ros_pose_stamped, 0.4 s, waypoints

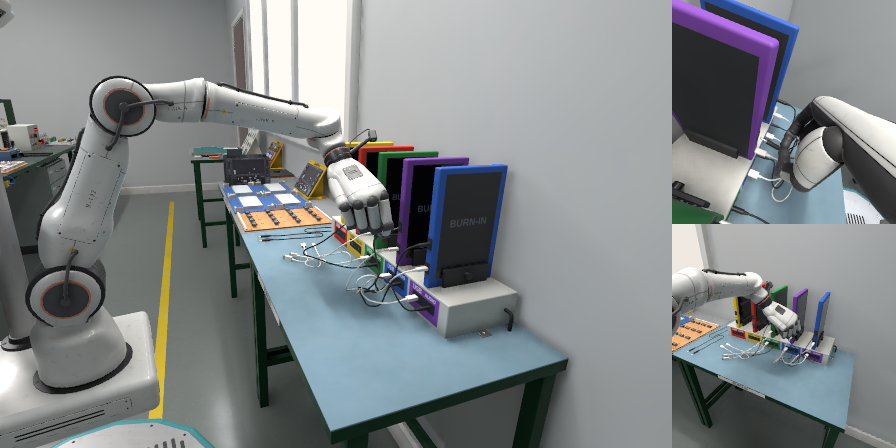R 680 -140 157, 30 -5 -95, -16 -99 0, 0, tips 24 56 155, 26 75 157, 9 64 89, -14 61 79, -32 59 72. Base. Camera 187 -812 452, 47 83 -30, 88 -48 2
pose: {position: {x: 0.6799, y: -0.1397, z: 0.1570}, orientation: {x: 0.985, y: -0.079, z: 0.151, w: 0.014}}
gripper: {position: 0.0000}
thumb: {thumb_x: 0.0236, thumb_y: 0.0561, thumb_z: 0.1548}
index: {index_x: 0.0264, index_y: 0.0750, index_z: 0.1566}
middle: {middle_x: 0.0093, middle_y: 0.0639, middle_z: 0.0886}
ring: {ring_x: -0.0142, ring_y: 0.0612, ring_z: 0.0793}
little: {little_x: -0.0316, little_y: 0.0592, little_z: 0.0722}
base: {forward: 0.0000, left: 0.0000, turn_left: 0.000}

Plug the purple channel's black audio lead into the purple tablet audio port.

pose: {position: {x: 0.6861, y: -0.1405, z: 0.1557}, orientation: {x: 0.985, y: -0.079, z: 0.153, w: 0.014}}
gripper: {position: 0.0003}
thumb: {thumb_x: 0.0246, thumb_y: 0.0614, thumb_z: 0.1516}
index: {index_x: 0.0274, index_y: 0.0690, index_z: 0.1536}
middle: {middle_x: 0.0093, middle_y: 0.0642, middle_z: 0.0891}
ring: {ring_x: -0.0143, ring_y: 0.0615, ring_z: 0.0788}
little: {little_x: -0.0305, little_y: 0.0592, little_z: 0.0730}
